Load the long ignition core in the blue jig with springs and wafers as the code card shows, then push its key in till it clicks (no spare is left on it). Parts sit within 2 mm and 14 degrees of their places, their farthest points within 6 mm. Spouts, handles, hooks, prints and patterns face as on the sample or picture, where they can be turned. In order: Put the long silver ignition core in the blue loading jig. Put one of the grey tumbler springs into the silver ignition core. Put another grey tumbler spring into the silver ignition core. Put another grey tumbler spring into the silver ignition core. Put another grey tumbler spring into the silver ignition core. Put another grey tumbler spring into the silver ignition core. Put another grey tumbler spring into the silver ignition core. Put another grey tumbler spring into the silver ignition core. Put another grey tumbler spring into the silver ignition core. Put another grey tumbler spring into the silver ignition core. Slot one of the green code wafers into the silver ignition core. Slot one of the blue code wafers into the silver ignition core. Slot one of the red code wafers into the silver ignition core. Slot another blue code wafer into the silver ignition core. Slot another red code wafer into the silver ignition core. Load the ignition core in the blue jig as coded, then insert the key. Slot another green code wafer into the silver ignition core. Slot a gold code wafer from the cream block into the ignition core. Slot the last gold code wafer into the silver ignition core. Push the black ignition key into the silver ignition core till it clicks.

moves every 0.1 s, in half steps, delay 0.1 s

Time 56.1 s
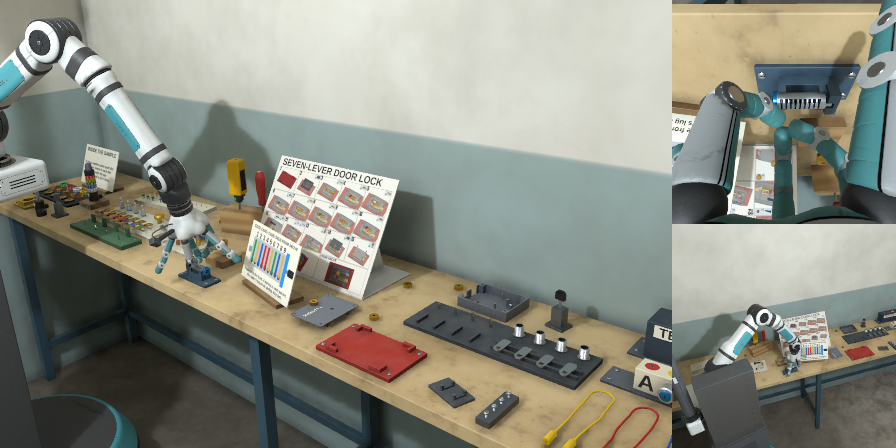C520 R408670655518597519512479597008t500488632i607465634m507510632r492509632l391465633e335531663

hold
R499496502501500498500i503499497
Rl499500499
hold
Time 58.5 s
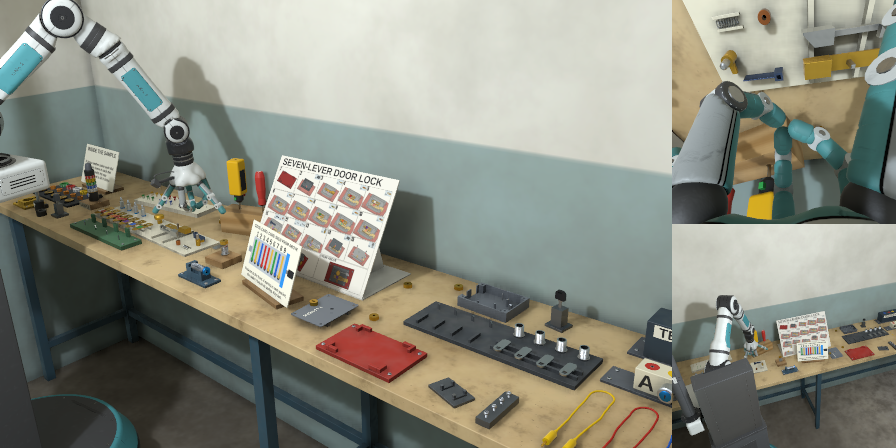C520 R390663733508599508530490595008t500488632i611464631m507510632r492509632l387463629e326520707

R473498601498508506500
R473498599498508506500
R475500600496506505500
R477502601497506503500
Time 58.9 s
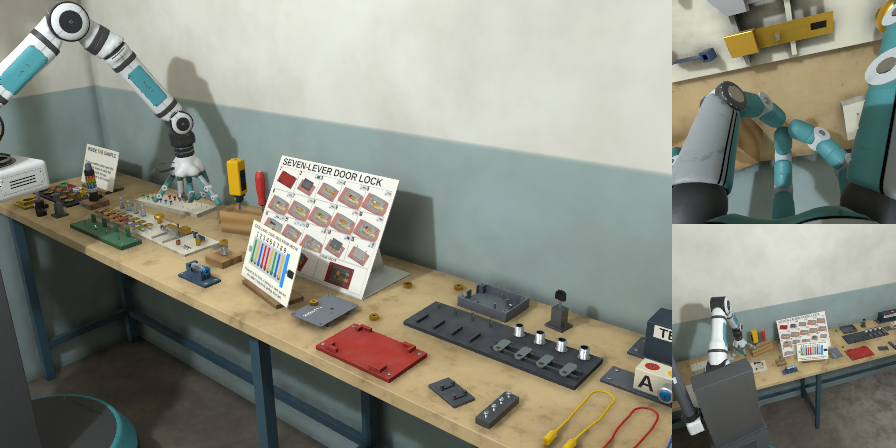C520 R384663758504600503536495593008t500488632i611464631m507510632r492509632l387463629e324524719

R476506598499506504500
R476512592499504504500
R479518584499504504500
R483526571499504502500
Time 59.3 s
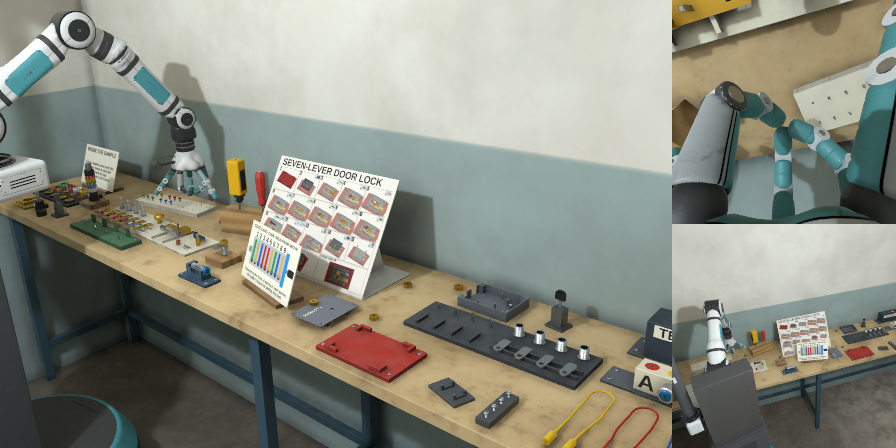C520 R379666779501600500540499592008t500488632i611464631m507510632r492509632l387463629e322530730

R487532555
R490536537
R494536521
R496530511
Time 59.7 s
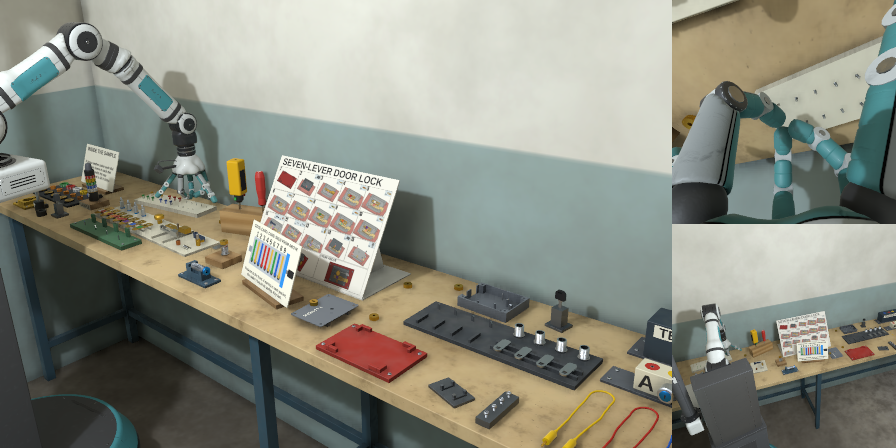C520 R376673790501600500541500591008t500488632i611464631m507510632r492509632l387463629e323538738

R498520506500500500500
R499510502
R500502500
hold
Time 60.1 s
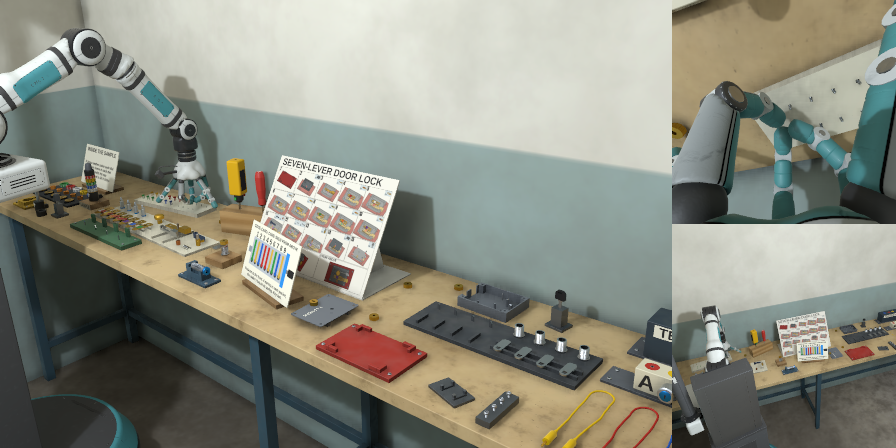C520 R376677791501600500541500591008t500488632i611464631m507510632r492509632l387463629e324542741

hold
hold
hold
R501498496
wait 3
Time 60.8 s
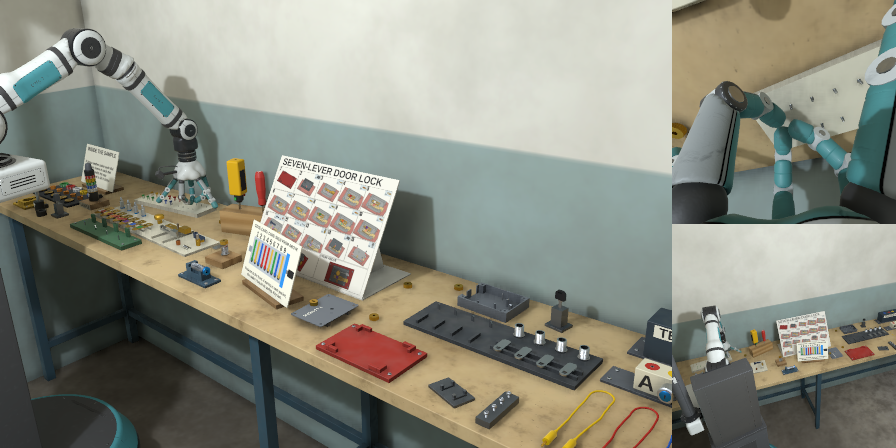C520 R376677791501600500541500591008t500488632i611464631m507510632r492509632l387463629e324542741

R497506501
R494516504
R492522503
R494524504
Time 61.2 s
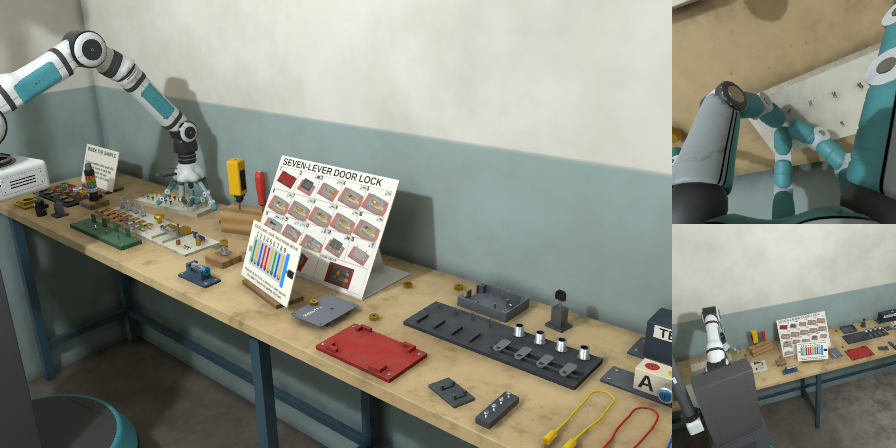C520 R375680792500600500541500591008t500488632i611464631m507510632r492509632l387463629e324544741

R497520503
R498514499
R499506497
R499502497
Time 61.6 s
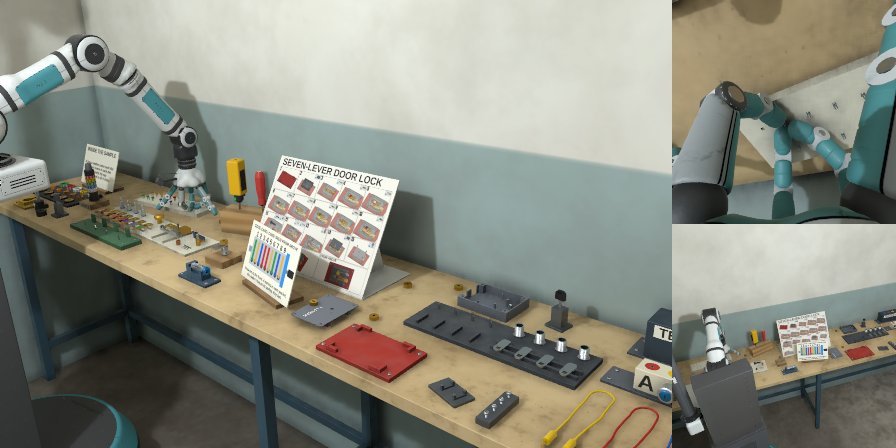C520 R375684792501600500541500591007t500488632i611464631m507509632r492509632l387463629e325547743

Rt500499501r501501501
hold
Rt500501501m499499501r501500501
Rt500504501m497497501r503497501
hold
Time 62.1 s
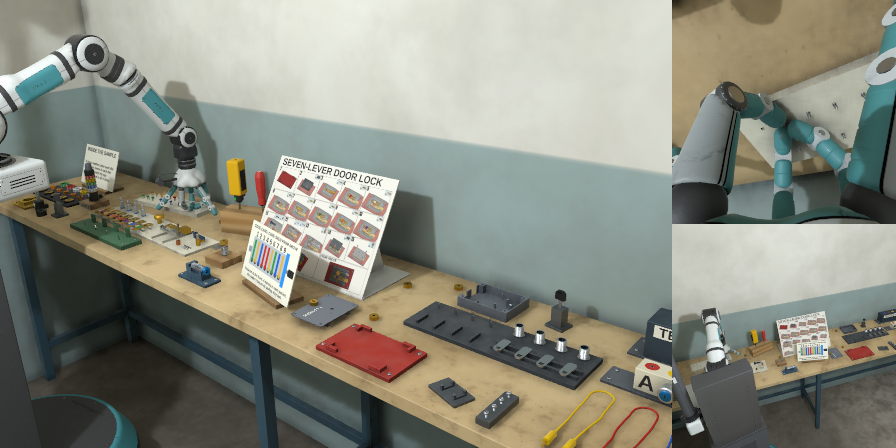C520 R375684792501600500541500591007t500489632i611464631m507509632r493509632l387463629e325547743

Rt500505500m497496500r504496500
Rt500504500m495495502r505496502
Rt500504496i500500499m496496496r504497496l502501502
R497504497499500502500t500509490i498501502m494493491r507494491l506502505
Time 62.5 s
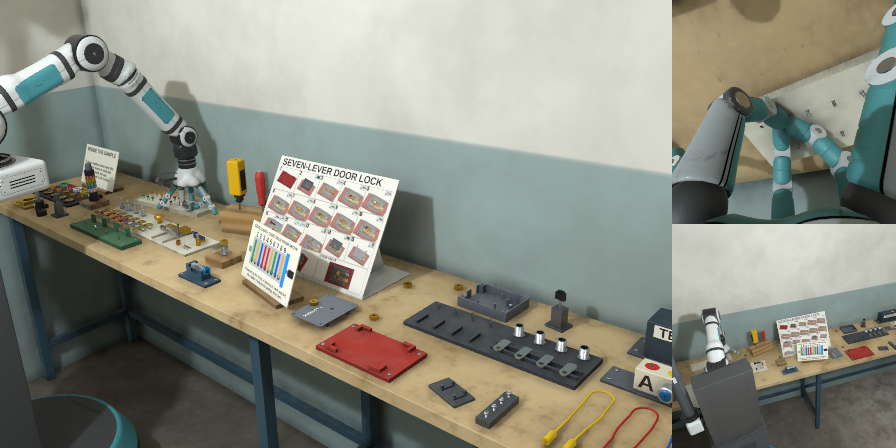C520 R375683793501600500541499591000t500493634i611464631m506506635r494504634l387463629e325547743

Rt500514486i495502504m491490487r509492487
Rt500513488i494502505m492491489l506502505
R499498497t500513489i494502505m492490490r508491490l506502505
R499494497i494502505l506502505
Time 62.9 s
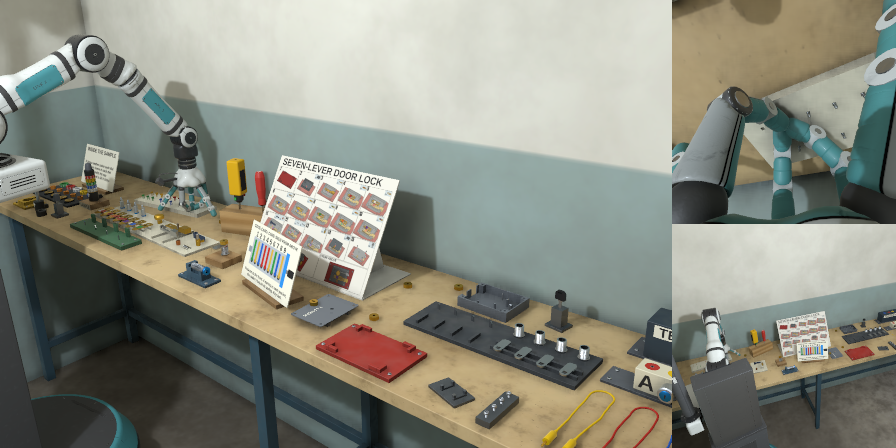C520 R375684793500600500541500591000t500494631i605466636m505506632r495504632l394466635e325547743

R499488497l506502504
R499482497l506502504
R501470492m492489489l507502504
R501456486l507502504
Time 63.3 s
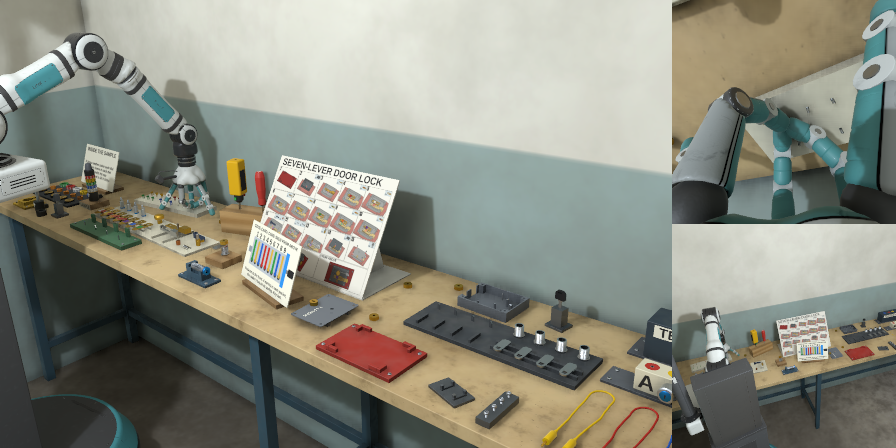C520 R375682792500600500541500591000t500494632i600467640m505506633r495504632l401468640e324546742

R504438474l507502504
R507424460503500499500
R512424438503502499500t500512489m490489488l504501502
R517434421503502499500t500512489r510491490
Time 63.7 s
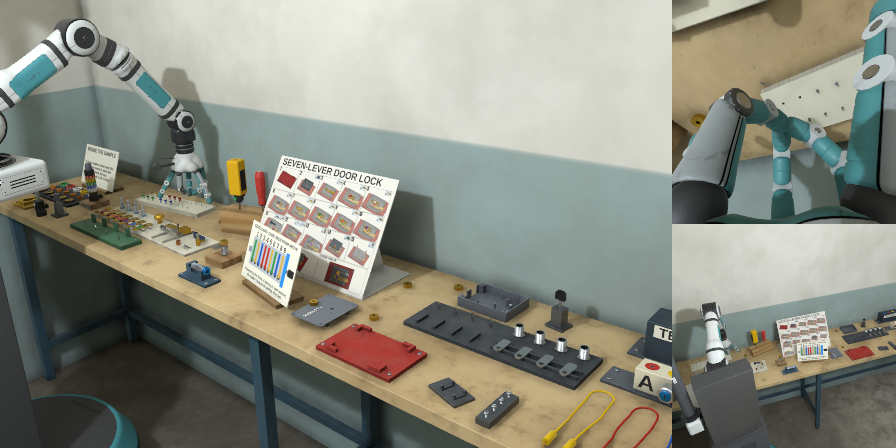C520 R376667786501600501541499591000t500495631i600468640m506505632r494504632l409470644e322535737

R520450407501502496500l502501501
R522466397501502496500
R521480392503502497500
R523488393503504497500
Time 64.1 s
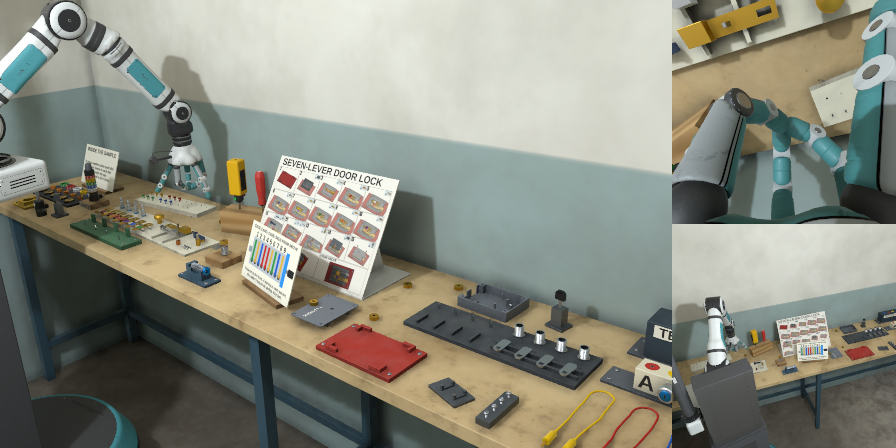C520 R381658765503600503543496590000t500495631i600468640m506505632r494504632l411471645e320523724

R522494392503504497500t500511490i498501501m491491490r509492491l503501501
R522498390504504495500t500506494i495502503m494495494r506496494l506502502
R522500390504502495500t500502497i494502504m496498497r504499497l507502503
R522500390504502495500t500499500i495501503m498501499r502502500l504501501
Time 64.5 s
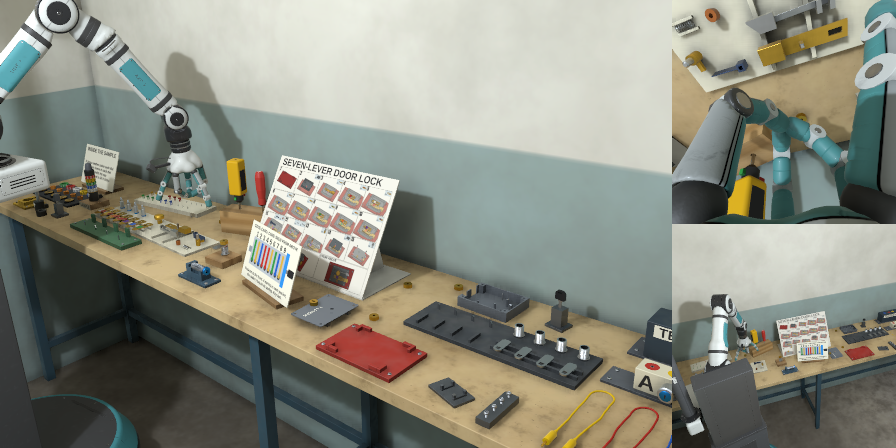C520 R385657745506600506545492589000t500495631i597469642m506505632r494504632l413472646e321518712

R523498393504504495500t500499500i501499499l494498497
R522498392504504495500i507497495r503501499l488496494
R522498392504504495500i508498495l486496494
R522498390504504495500l489497495
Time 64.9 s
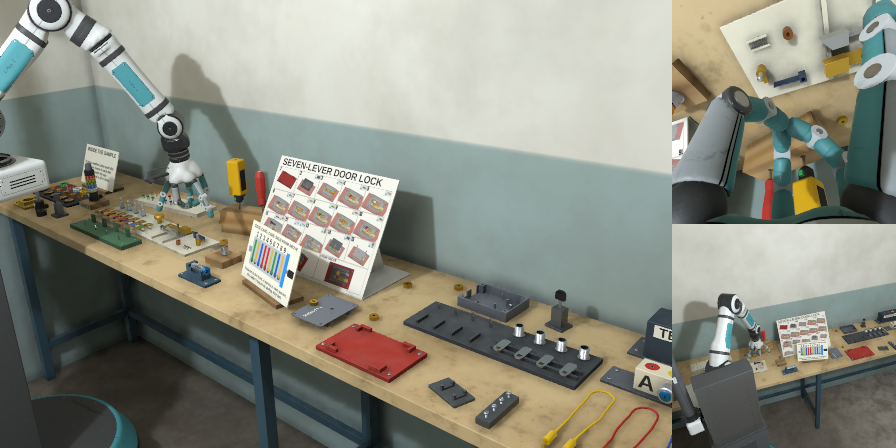C520 R390657722509599510546487588000t500493632i596468642m506507633r493505632l411471645e323515700

R522498390504504495500i504499497l493498496
R522498392504504495500i504498496
R522500392503502497500t500501499l498499498
R522500392503502497500i500500499
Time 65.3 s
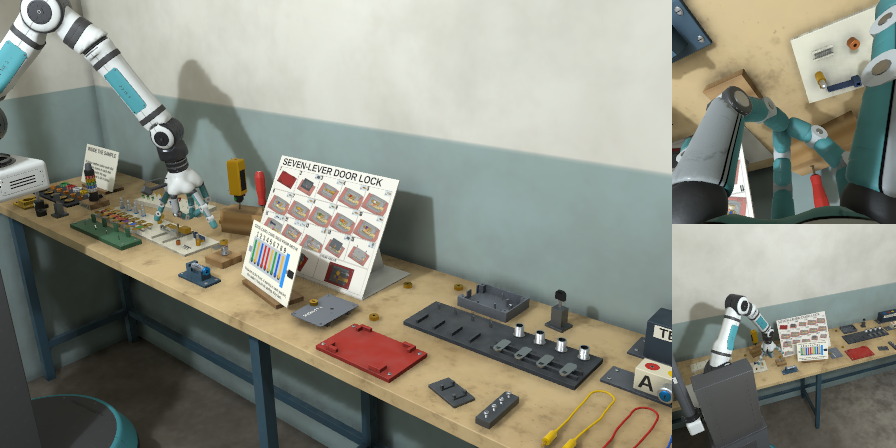C520 R396657695513598514548481586000t500493632i603466637m506507633r494506632l400468639e324515688

R522500392504504495500i497501502
R520502392504504495500t500501500
R521508394t500502500l499500500
R521516399501502496500
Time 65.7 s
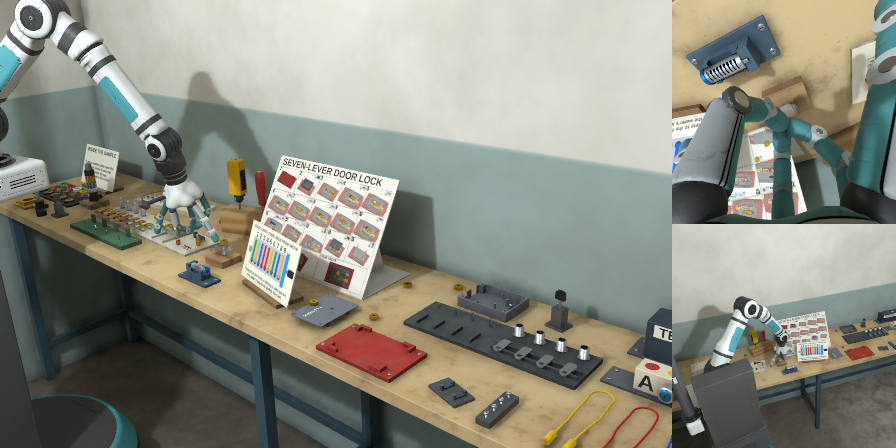C520 R401657672516597517550477584000t500493632i602467638m506507633r494506632l399467638e327518675

R518532412503502497500
R512548432503502497500
R507556460501502498500
R505552483
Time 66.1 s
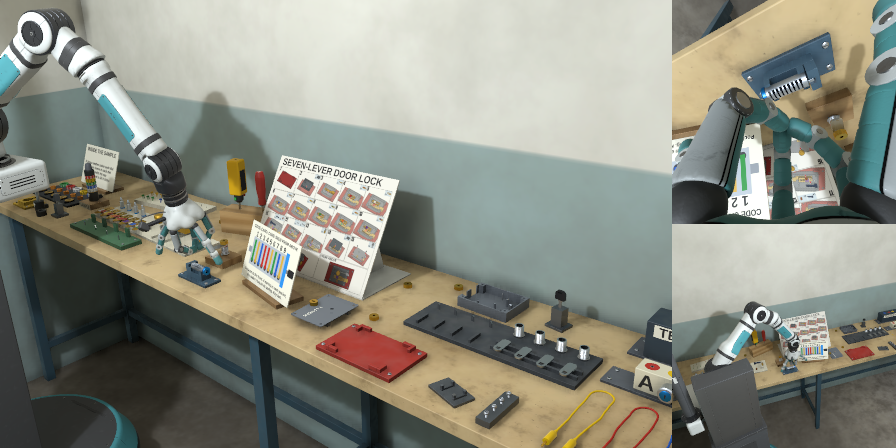C520 R405666654518597519550474583000t500494632i601467638m506507633r493506632l398467638e332526664

R503542497
R503528503l500500499
R501514503
Rl500500499
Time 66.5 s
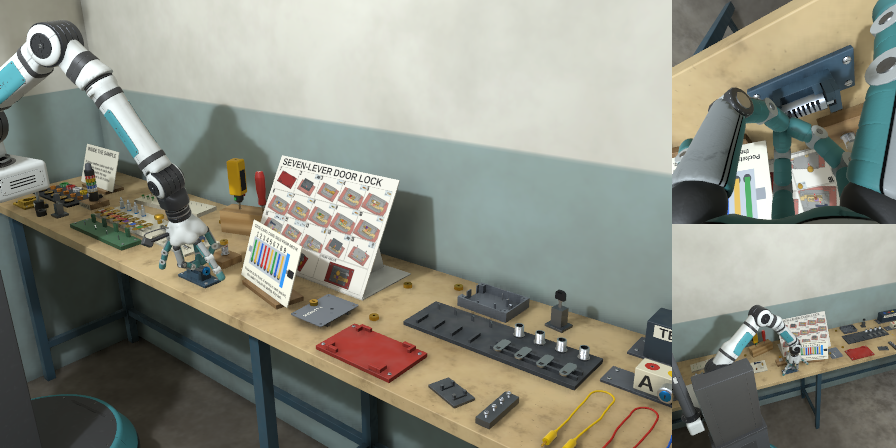C520 R406674654518597519550475583000t500494632i601467638m506507633r493506632l399467638e336533662

hold
R497498501
hold
Rr502500499l500500501
R497498503
hold
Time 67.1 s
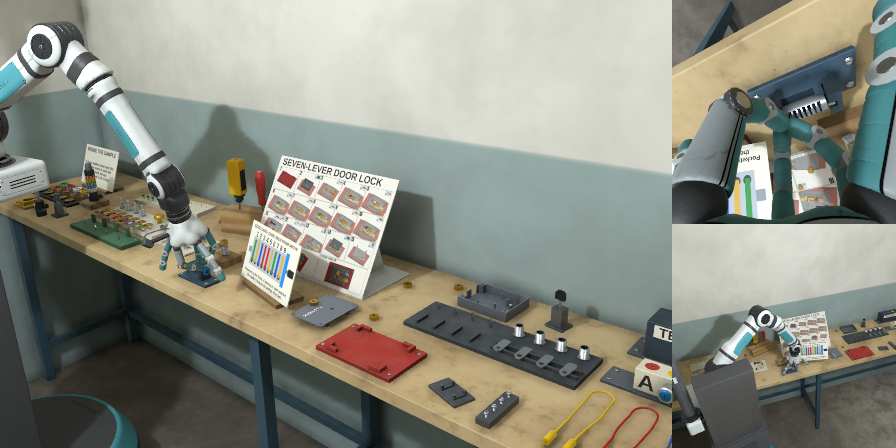C520 R406675654518597519550475583000t500494632i601467638m506507633r493506633l398467638e336533662

hold
hold
R498486506i502500499m498499498l499499499
R495470513t500498500i506498496m500501499r501502500l495498496
R491460529t500495500i510497492m501503499r499505500l490497492
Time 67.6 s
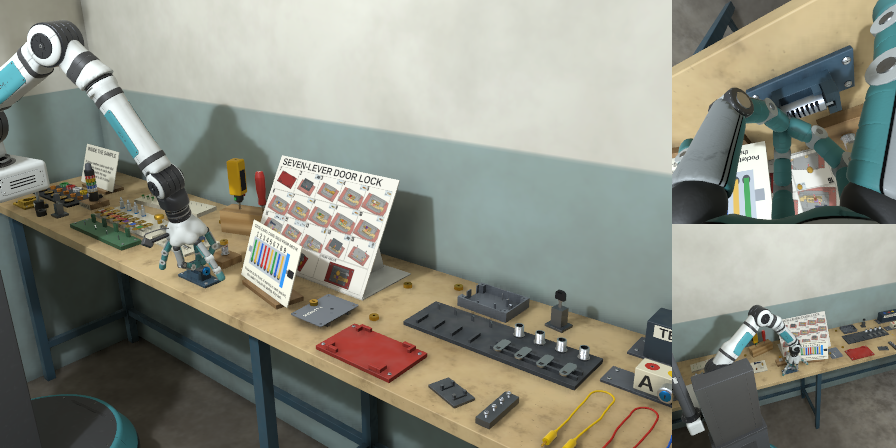C520 R406674654518597519550475583000t500494632i602467638m506507633r493506633l399467638e336532662

R486458546t500494501i509497492m501503500r499505500l490497492
R483464571497498501500
R478472588497498503500m500501500
R474482602497498503500
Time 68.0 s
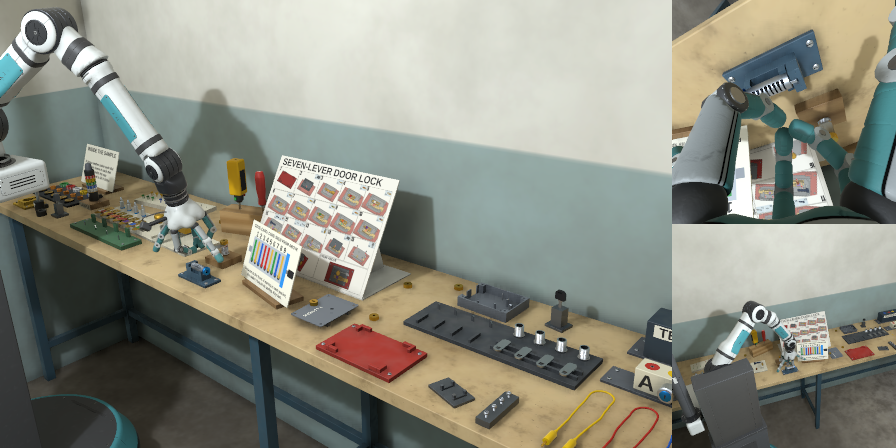C520 R404666664518597518550475583009t500489633i611464630m508510633r492511633l388464630e332525669

R473490605497498503500
R472494607496496505500r500499500
R472496607496496505500
R472498607497498503500r501499500
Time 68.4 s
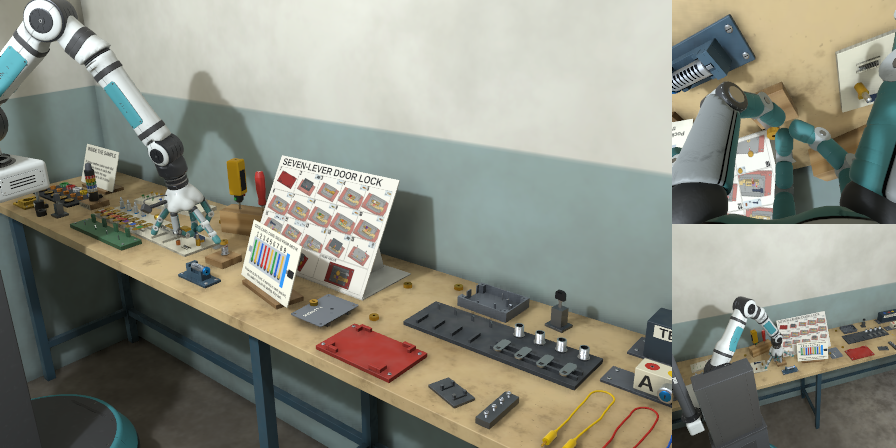C520 R398663686515598515549480585010t500488633i613463629m508510633r492511633l387463629e329520681

R473498605497498503500m500499500r501499500
R473498605496496505500
R471498605496496505500
R471498605494496504500m499500500
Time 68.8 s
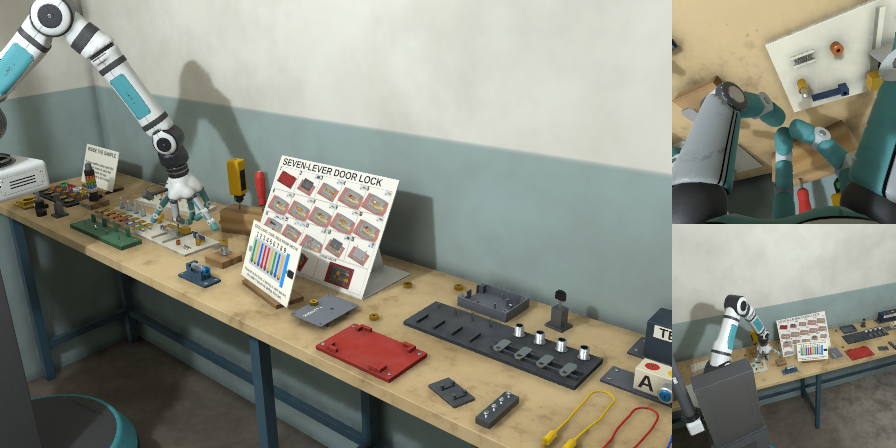C520 R393663709511599512548484586009t500488633i613463629m508510633r493510633l387463629e327518694

R473498605496496505500
R472498607496496505500
R473498605496496505500
R471498605496496505500
